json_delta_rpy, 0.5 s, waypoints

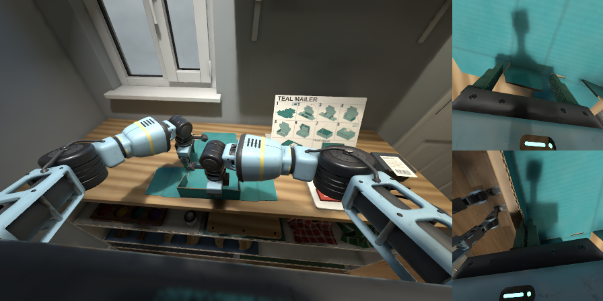R 407 67 47, 1 -1 -100, 100 2 1, 3. L 589 225 34, 13 1 -99, -99 -2 -13, 96. Base. Head 5 43. Camera 98 7 564, 73 6 -68, 9 -100 0

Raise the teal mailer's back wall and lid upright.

{"right": {"position": {"x": 0.0, "y": -0.8, "z": -10.0}, "rotation": {"roll": -0.2, "pitch": 0.2, "yaw": -1.0}, "grip": 0.00}, "left": {"position": {"x": -11.9, "y": -1.4, "z": 2.4}, "rotation": {"roll": 0.0, "pitch": 0.1, "yaw": 0.0}}, "base": {"forward": 0.0, "left": -0.1, "turn_left": 0.0}}
